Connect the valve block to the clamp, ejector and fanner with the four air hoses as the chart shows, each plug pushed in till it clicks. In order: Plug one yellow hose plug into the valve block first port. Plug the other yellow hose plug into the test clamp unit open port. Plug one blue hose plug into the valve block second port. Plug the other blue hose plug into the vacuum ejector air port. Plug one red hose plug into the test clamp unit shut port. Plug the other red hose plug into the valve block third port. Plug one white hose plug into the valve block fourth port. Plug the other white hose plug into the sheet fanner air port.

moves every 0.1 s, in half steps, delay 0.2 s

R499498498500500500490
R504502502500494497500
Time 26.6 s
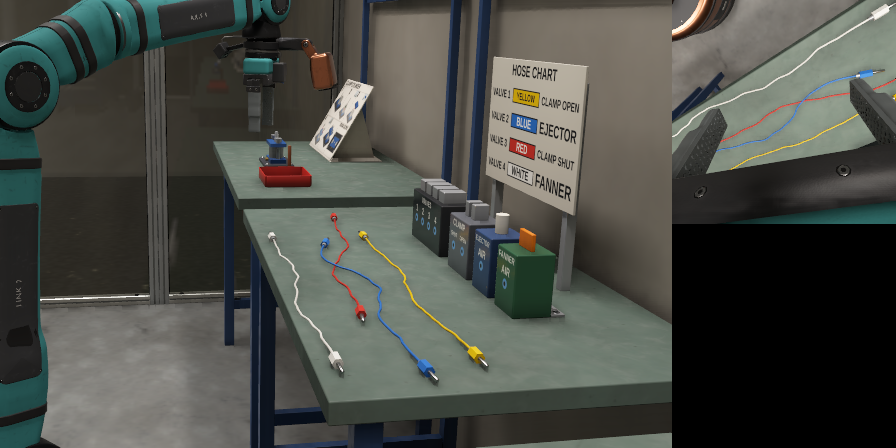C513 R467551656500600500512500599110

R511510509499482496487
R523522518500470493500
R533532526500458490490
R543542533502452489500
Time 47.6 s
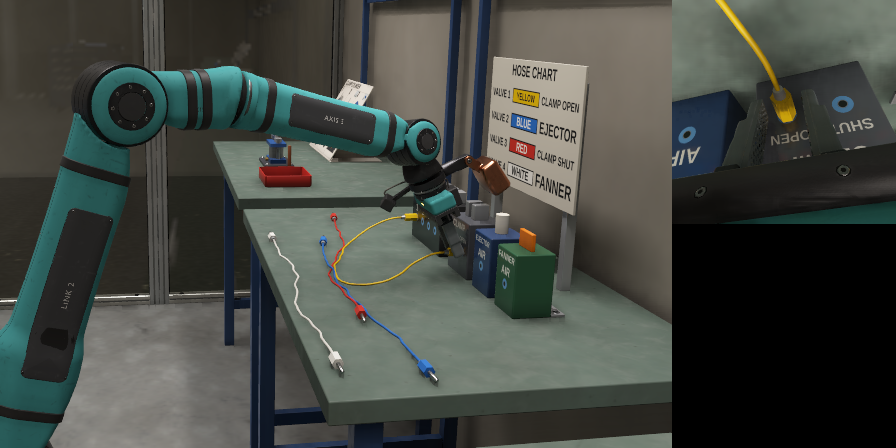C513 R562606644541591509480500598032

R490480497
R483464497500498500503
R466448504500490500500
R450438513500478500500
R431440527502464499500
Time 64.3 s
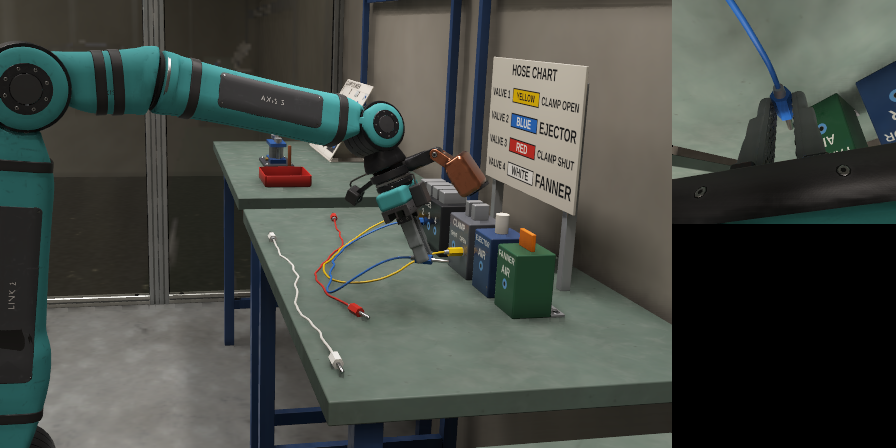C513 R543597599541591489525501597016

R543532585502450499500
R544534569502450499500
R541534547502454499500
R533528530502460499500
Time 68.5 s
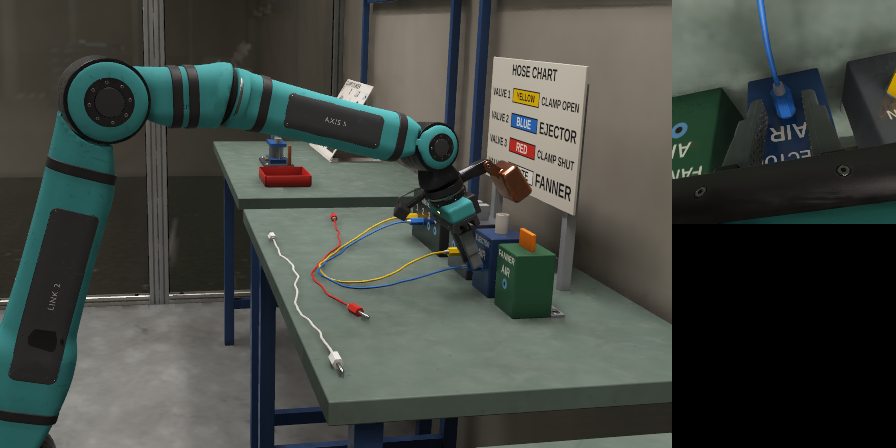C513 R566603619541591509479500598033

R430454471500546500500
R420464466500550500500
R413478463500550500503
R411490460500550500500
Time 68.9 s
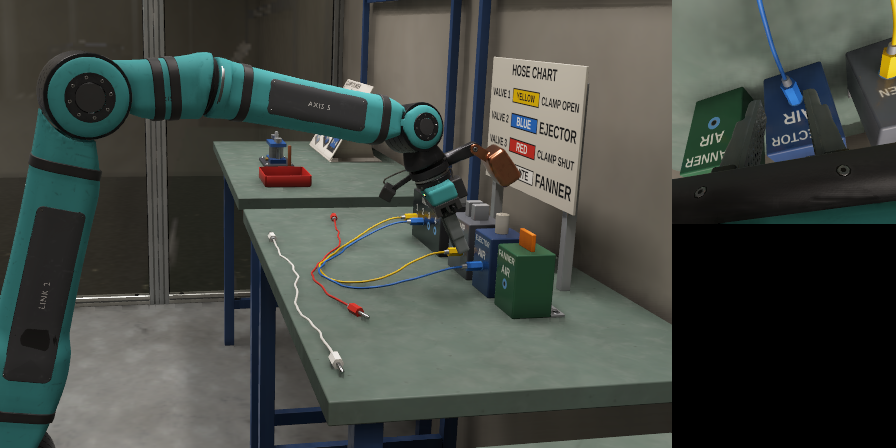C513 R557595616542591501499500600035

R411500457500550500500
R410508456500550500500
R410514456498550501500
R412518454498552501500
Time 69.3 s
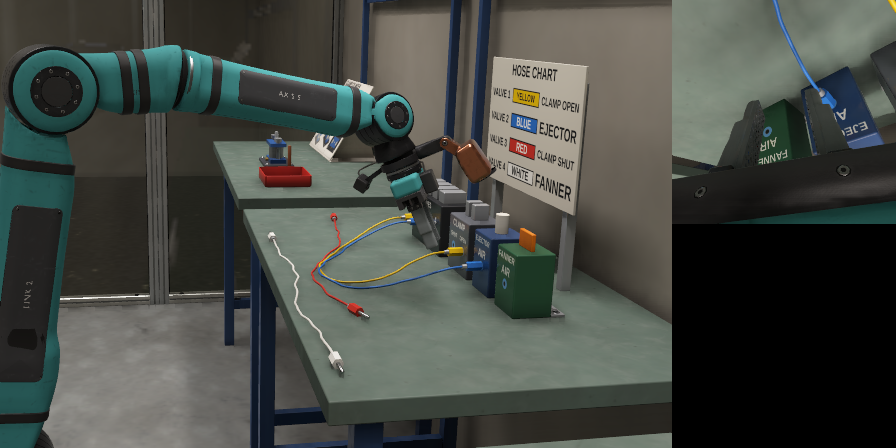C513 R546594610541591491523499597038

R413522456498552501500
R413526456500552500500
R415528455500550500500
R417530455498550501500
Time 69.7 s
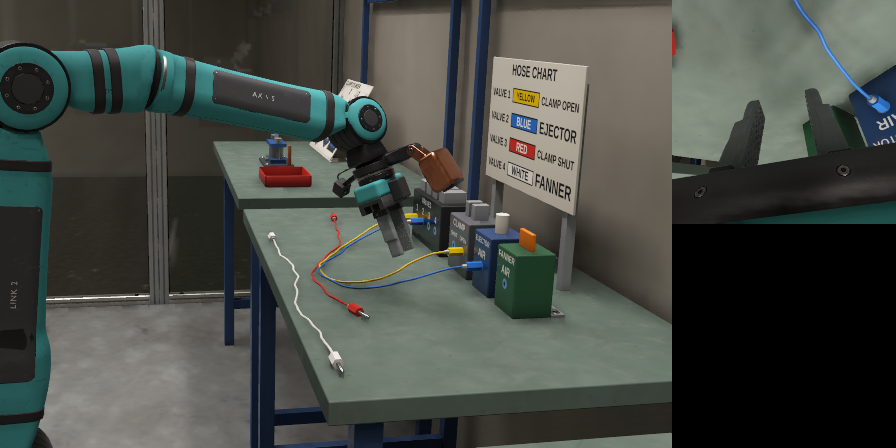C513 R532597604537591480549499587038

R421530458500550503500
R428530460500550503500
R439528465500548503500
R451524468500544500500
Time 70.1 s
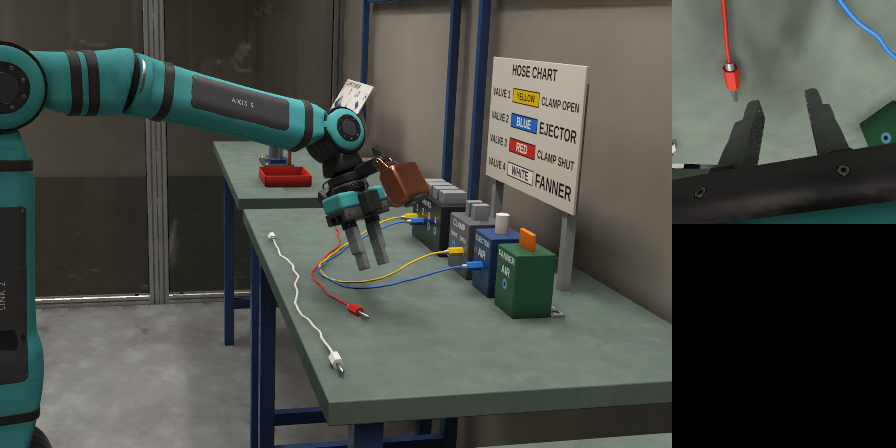C513 R518602596529591470573499568038

R464518476498534501500
hold
hold
hold
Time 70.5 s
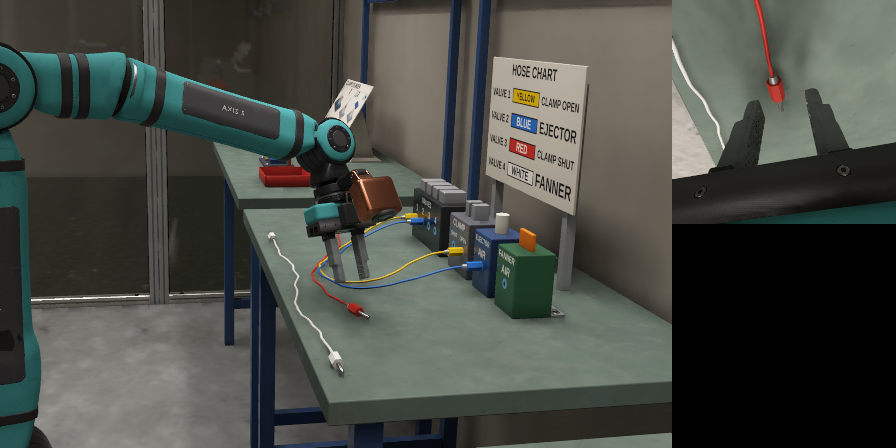C513 R510606591521591464587499550038

hold
hold
R504512488500502500500
R510526476
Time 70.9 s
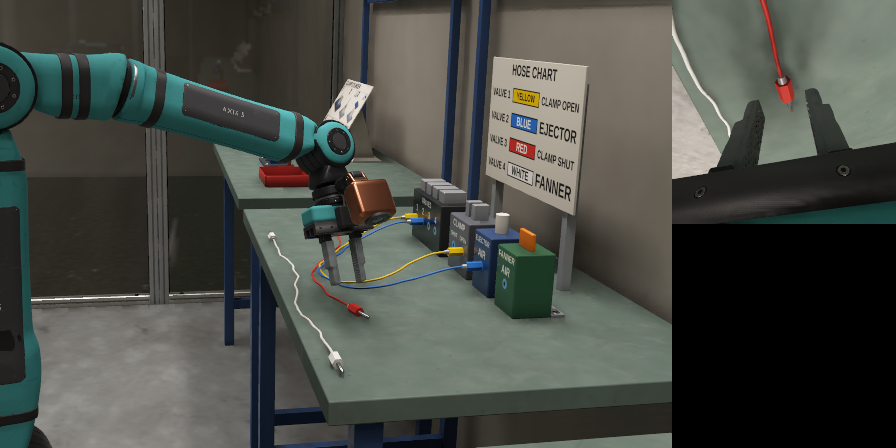C513 R510607591520591463588500548038

R513540466
R513544466500502500492
R510542473
R507534483
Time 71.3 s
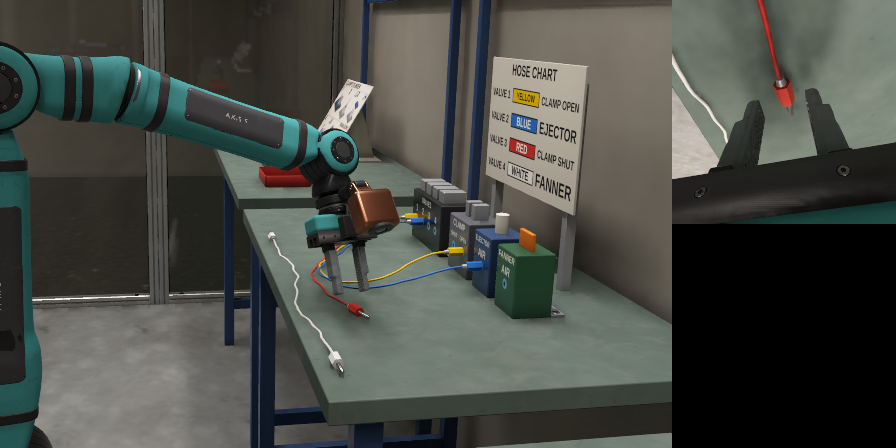C513 R512612587520591463588500547035

R503522490
hold
R498502497
R499498498502500499470
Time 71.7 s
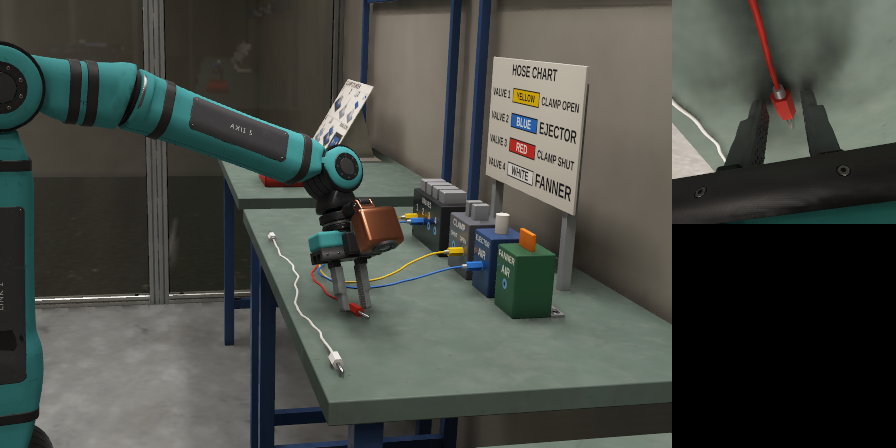C513 R513617585519591463589500546030

R499498498
hold
hold
hold
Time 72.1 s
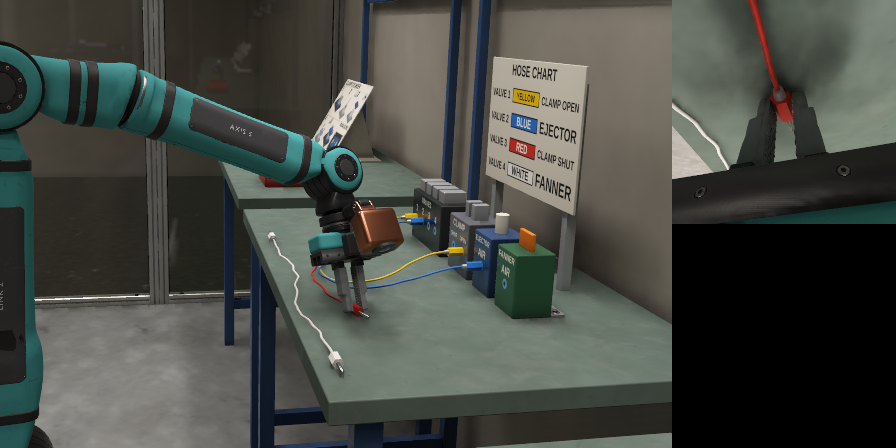C513 R513617585520591463589500546016

hold
R500478503500488500500
R501458509500478500500
R507434524500464500500
R513422542500458500500
R523422567499452498500
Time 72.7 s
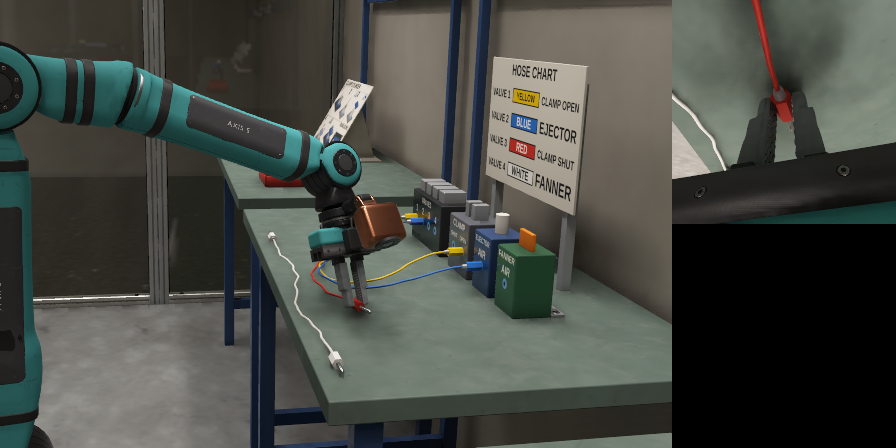C513 R513612586523591465584500554016

R531428589499452498500
R535440605499450498500
R539452614500450500500
R541464618502450499500
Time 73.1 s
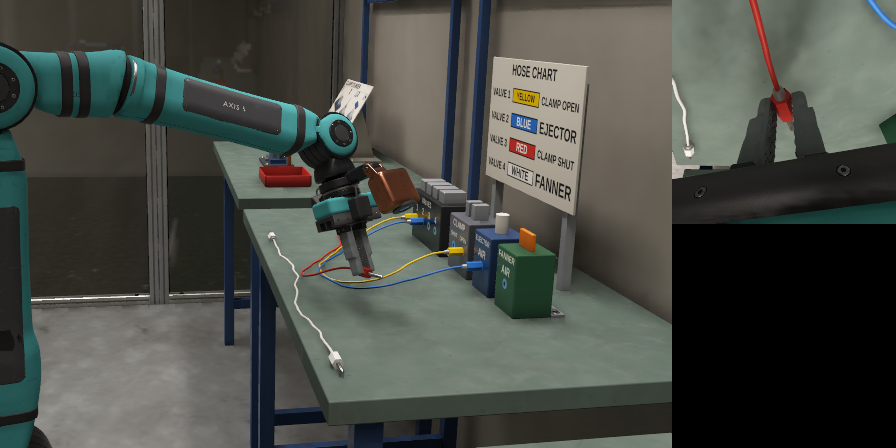C513 R518601599531590471567501574016

R544474621502450499500
R546484621502450499500
R547492623502450499500
R551500621502450499500
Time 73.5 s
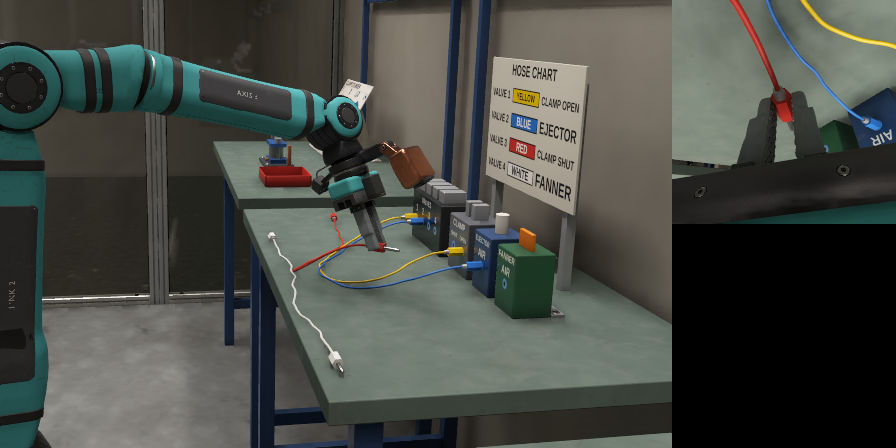C513 R524596617538590480544501590016

R552506620502450499500
R557516616502450499500
R559524612502450499500
R561532601502450499500
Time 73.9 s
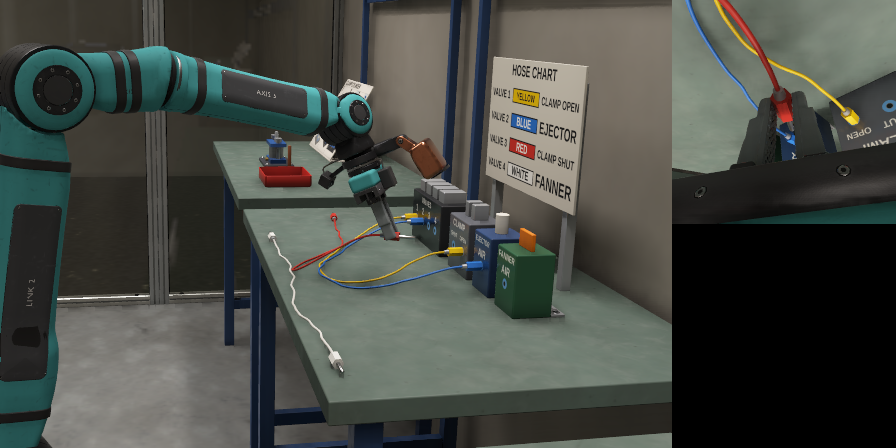C513 R532597634541590489522501598016

R564536587502450499500
R557538563503454500500
R549534542503460500500
R529524521502472499500
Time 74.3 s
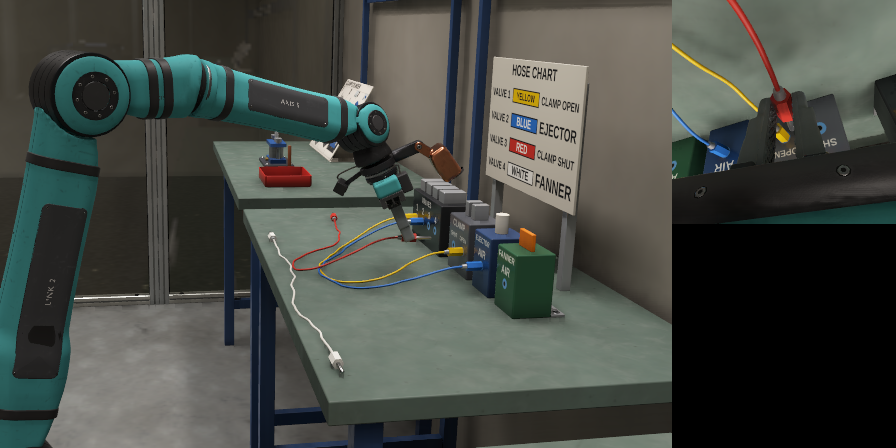C513 R541602650543590501495502600016

R516512508
R504502502502494499500
hold
hold
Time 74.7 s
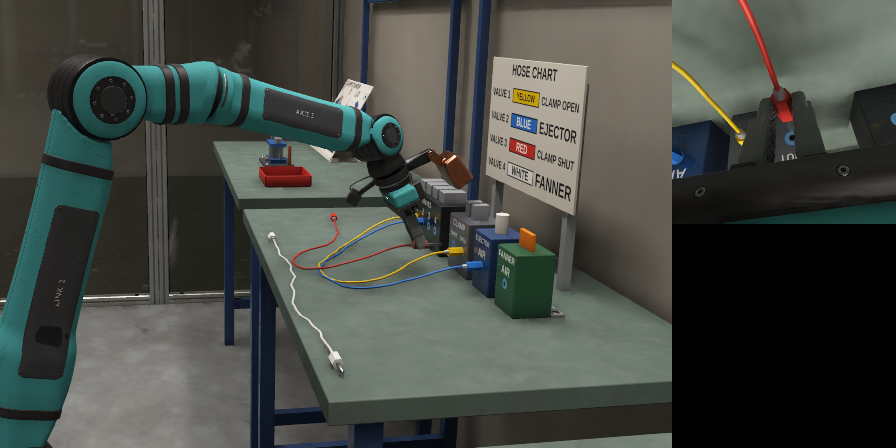C513 R546606655542590508480501598016

hold
R507498495
R517498493501500502500
R527498496
R532498500
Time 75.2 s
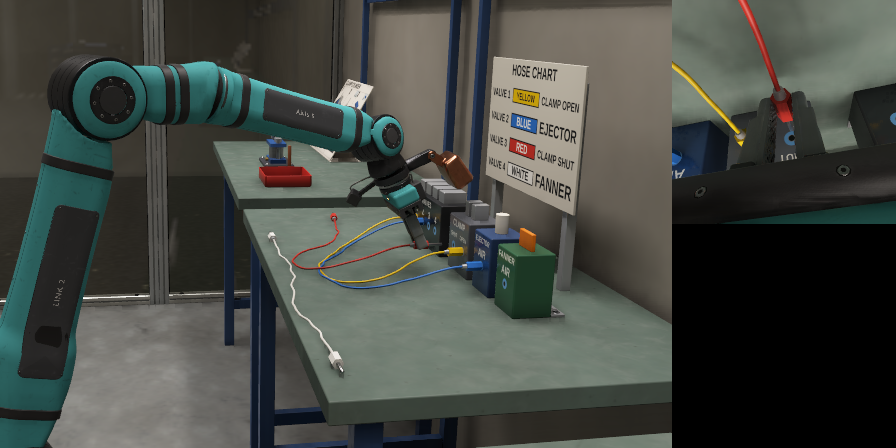C513 R547606654542590508480500598016

R534498503
R536498506
R539496507
R542494507
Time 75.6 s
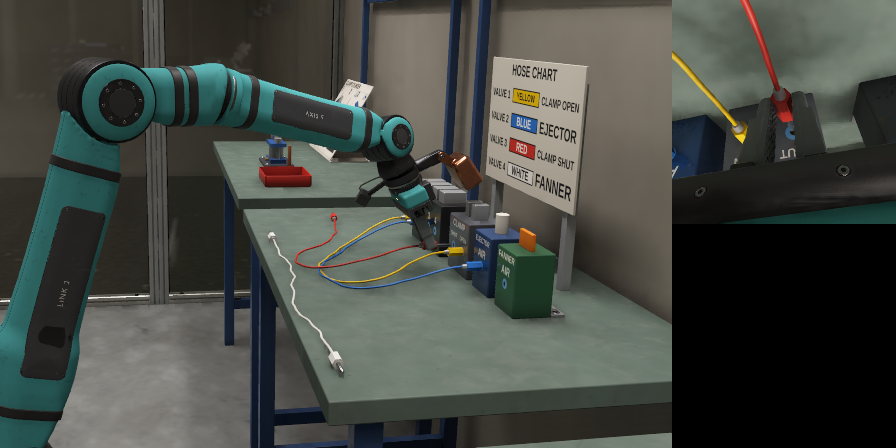C513 R551606654541591509480500598016

R542498507
R536498506
R530498504
hold
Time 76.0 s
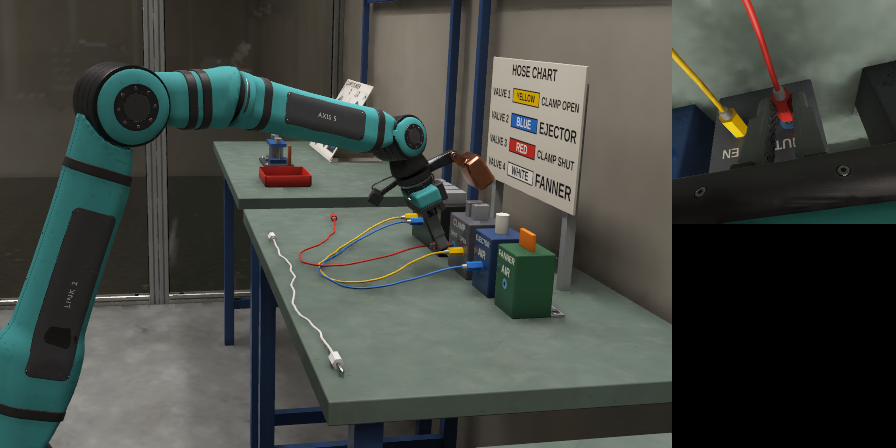C513 R557606656540591508480500598016

R510498500
hold
hold
R502498499
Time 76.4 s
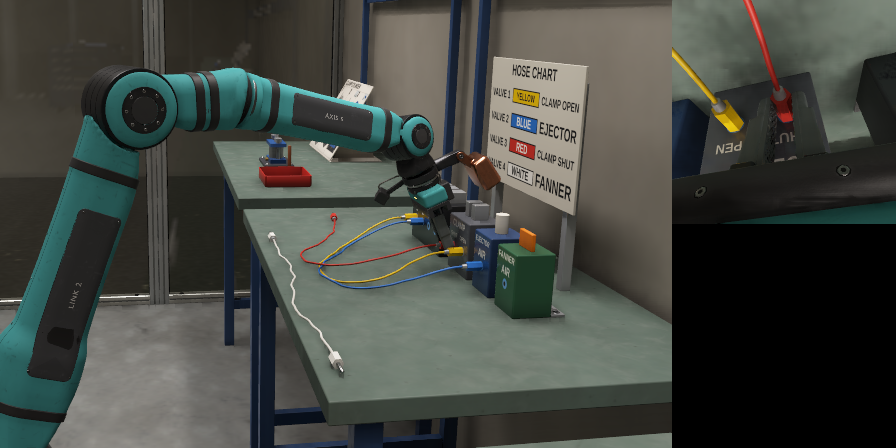C513 R559606656540591508480500598016

R496496498
hold
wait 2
R498496497500502497516
hold
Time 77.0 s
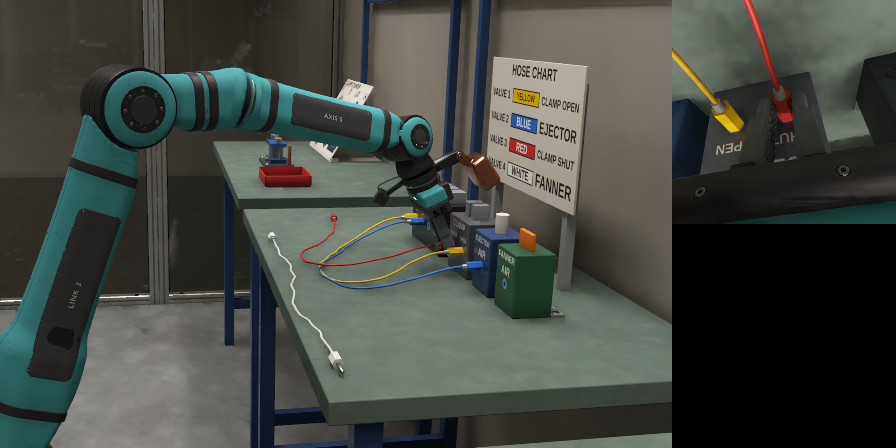C513 R559606656541591509480500598016

hold
R497496500500500500500
R497494500
R490476500
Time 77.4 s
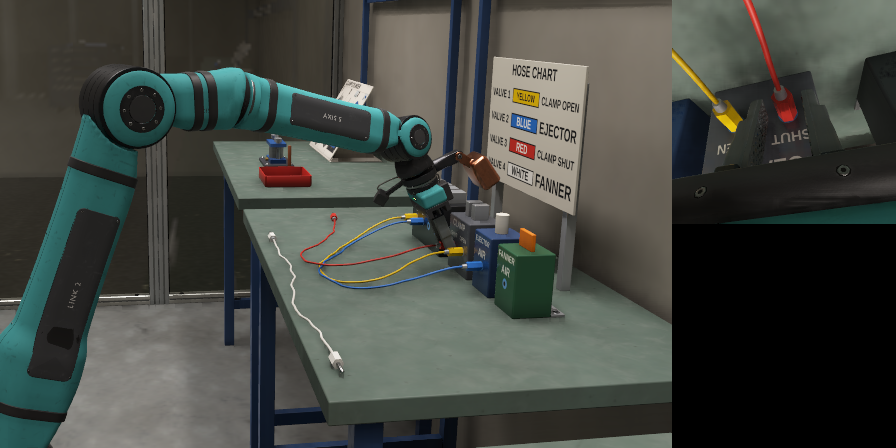C513 R559606656542591508480500598032

R478456503500498500500
R458438520500490500503
R441434544500478500500
R429444572500466500500
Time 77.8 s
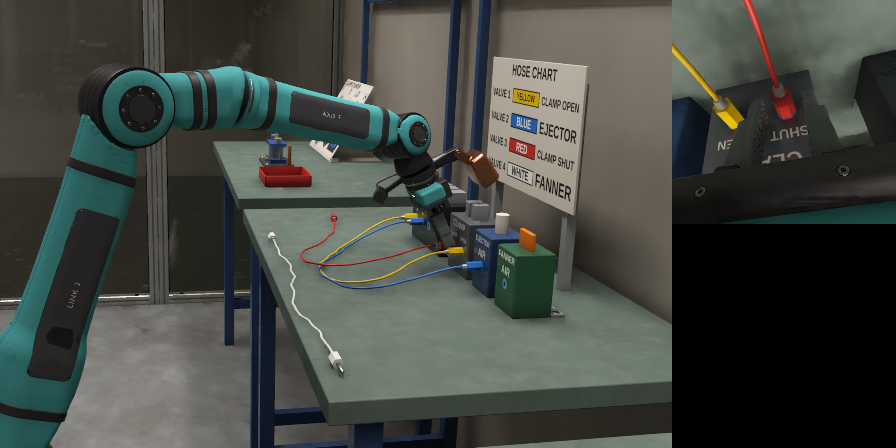C513 R558603656541591509480500598034

R423460596500456500500
R423476610500452500500
R426486618500450500500
R430494623501450502503
